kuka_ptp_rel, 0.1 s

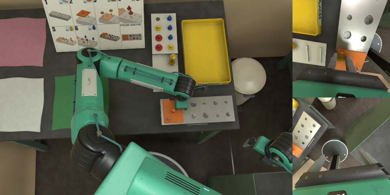R joints 76 56 -78 136 -95 96 -101, 398 -215 1094, 0 0 -100, 0 -100 0, 110. L joints 50 40 -74 119 58 -95 20, 439 144 924, -1 1 -100, -81 -59 0, 27. Torso joints 759. Base. Camera 88 72 2221, 21 15 -97, 57 -82 0

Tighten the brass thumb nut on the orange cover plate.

L: GRIP(21.3)
